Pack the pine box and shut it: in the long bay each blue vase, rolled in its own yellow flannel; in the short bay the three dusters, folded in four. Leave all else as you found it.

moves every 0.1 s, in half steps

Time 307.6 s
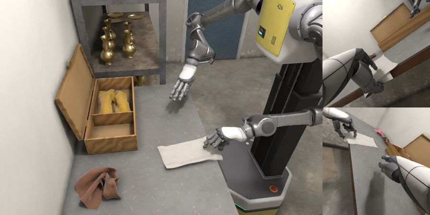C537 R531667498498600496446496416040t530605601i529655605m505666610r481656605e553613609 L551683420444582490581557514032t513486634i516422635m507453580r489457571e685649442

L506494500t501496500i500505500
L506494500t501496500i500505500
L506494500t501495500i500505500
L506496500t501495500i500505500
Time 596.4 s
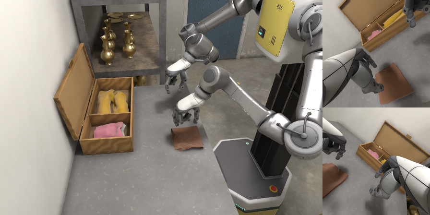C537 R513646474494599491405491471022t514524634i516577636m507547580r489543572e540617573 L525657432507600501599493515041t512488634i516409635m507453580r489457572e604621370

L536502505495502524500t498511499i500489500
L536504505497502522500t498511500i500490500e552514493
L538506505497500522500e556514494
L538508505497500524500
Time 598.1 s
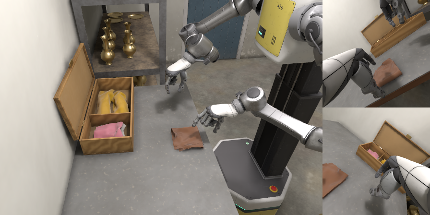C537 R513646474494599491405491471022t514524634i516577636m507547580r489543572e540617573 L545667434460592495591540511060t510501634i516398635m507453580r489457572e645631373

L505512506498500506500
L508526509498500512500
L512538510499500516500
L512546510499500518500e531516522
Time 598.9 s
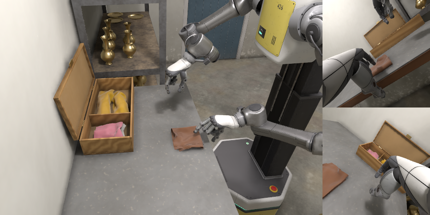C537 R513646474494599491405491471022t514524634i516577636m507547580r489543572e540617573 L547682437444582492582557510060t510501634i516398635m507453580r489457572e655636380

L501518502
L501508502
hold
hold
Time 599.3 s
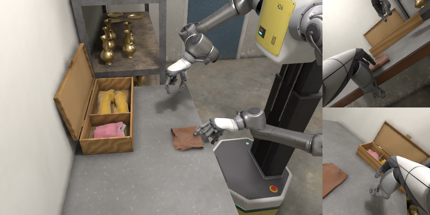C537 R513646474494599491405491471022t514524634i516577636m507547580r489543572e540617573 L547685437444582493582557510060t510501634i516398635m507453580r489457572e655637381

hold
L502502501
L502510501
L501514502
L501516502
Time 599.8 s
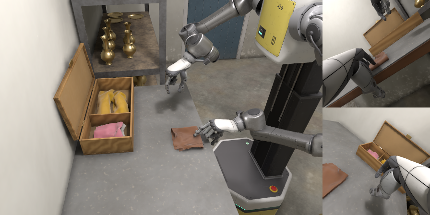C537 R513646474494599491405491471022t514524634i516577636m507547580r489543572e540617573 L547687437443582493582557510060t510501634i516398635m507453580r489457572e655638381

L501514502
L502508501
L502502501
L504500501
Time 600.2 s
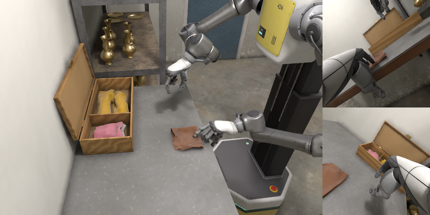C537 R513646474494599491405491471022t514524634i516577636m507547580r489543572e540617573 L548688437443582493581557510061t510501634i516395635m507453580r489457572e655638382

L508500502i500504501
L514502502
L518502503i500505501
L522500504i501507501
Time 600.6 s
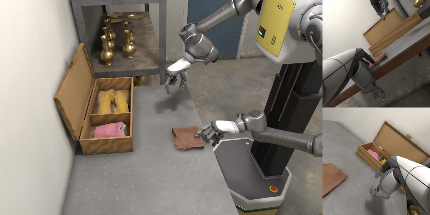C537 R513646474494599491405491471022t514524634i516577636m507547580r489543572e540617573 L550688437443582493581557510062t510501634i516394635m507453580r489457572e656638382

L524500503
L524502503i501507501
L524502505i500507501
L524502505i500508501
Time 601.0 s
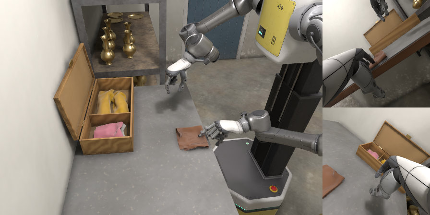C537 R513646474494599491405491471022t514524634i516577636m507547580r489543572e540617573 L553688437443582493581557510061t510501634i516395635m507453580r489457572e660637382

L526502504
L524502503i500509502
L524502503
L522502504
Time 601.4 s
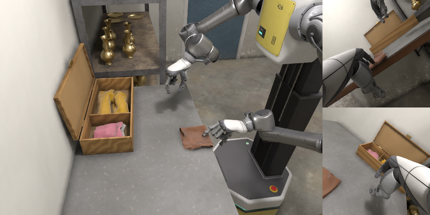C537 R513646474494599491405491471022t514524634i516577636m507547580r489543572e540617573 L558688438443582493581558510061t510501634i516396635m507453580r489457572e663635382

L518502503i501510501
L512502502
hold
hold
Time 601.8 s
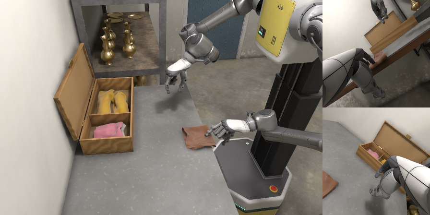C537 R513646474494599491405491471022t514524634i516577636m507547580r489543572e540617573 L561688438443582493581558510060t510501634i516397635m507453580r489457572e665635382

L503504503i500509501
hold
Li501510502
L502496501500500500500
L502490501
L504486501501500496500
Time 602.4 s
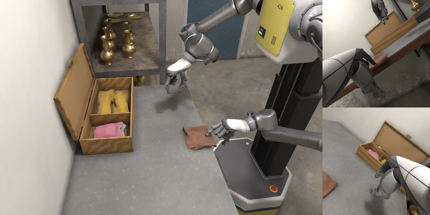C537 R513646474494599491405491471022t514524634i516577636m507547580r489543572e540617573 L561687438442581493581558510059t510501634i517400636m507453580r489457572e665635382

L503480503501498496500i500505500
L501482502i500501500
L501490502i499494499
Li499492499
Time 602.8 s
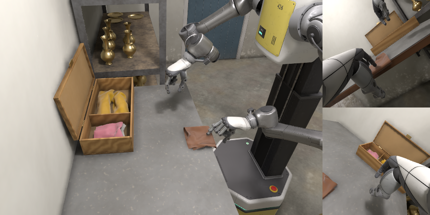C537 R513646474494599491405491471022t514524634i516577636m507547580r489543572e540617573 L561684438444582493582557511056t510501634i517404637m507453580r489457572e666634382

hold
Li500496499
L499498502t500499500i500502500
L496496501t501495500i500506500
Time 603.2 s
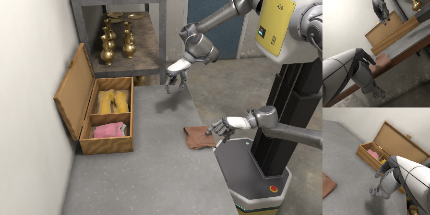C537 R513646474494599491405491471022t514524634i516577636m507547580r489543572e540617573 L561684438444582493582557511058t510501634i516399636m507453580r489457572e666634382

L489496501t501492500i500510500
L483496501t501491500i500504500
L477496501t501492500i500504500
L471494500t500498500i500503500
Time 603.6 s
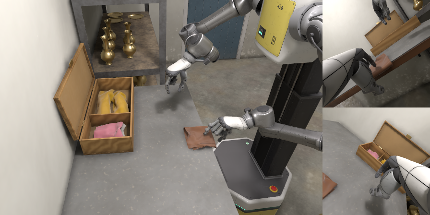C537 R513646474494599491405491471022t514524634i516577636m507547580r489543572e540617573 L556684438444582493582557511045t512491634i516407636m507453580r489457572e664636382

L469494499t500498500
L471496500e471508500
L473498500t500491500i500508500m500500498r500499498
L475498501t500500499i500501500m500500501r500499500
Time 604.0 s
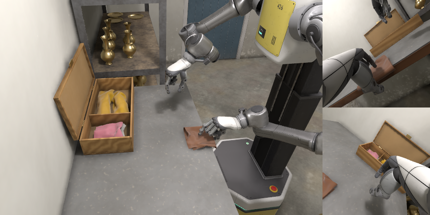C537 R513646474494599491405491471022t514524634i516577636m507547580r489543572e540617573 L550683437444582492582557511038t512487634i516413636m507453579r489456571e658637382

L479498502t499500500i500502500m500500501
L485498502i500496500r500500501
Lt500501500
L499498502
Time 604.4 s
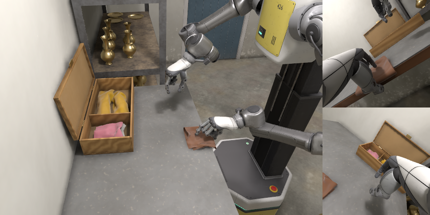C537 R513646474494599491405491471022t514524634i516577636m507547580r489543572e540617573 L547683437444582493582557511042t512489634i516410636m507453580r489456571e656638383

hold
hold
L501494502t500499500i500503500
L501492502t500497500i500504500
L503494503i500505500
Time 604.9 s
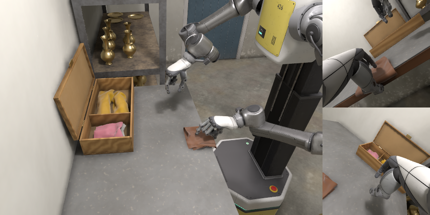C537 R513646474494599491405491471022t514524634i516577636m507547580r489543572e540617573 L547682438444582492582557511039t512488634i516413636m507453580r489456571e656638383

L506496502i500505500
L508496502t500498500i500505500
L508496502t500498500i500505500
L508496502t500498500i500506500
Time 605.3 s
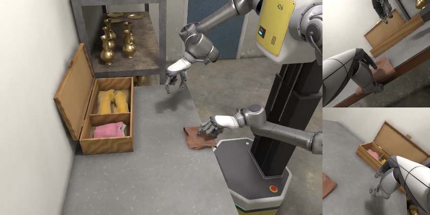C537 R513646474494599491405491471022t514524634i516577636m507547580r489543572e540617573 L548682438444582492582557511034t513485634i516418636m507453580r489456571e657638383

Lt500498500i500506500
L506498502t501497500i500506500
L506498500t501496500i500506500
L508496500t501496500i500506500
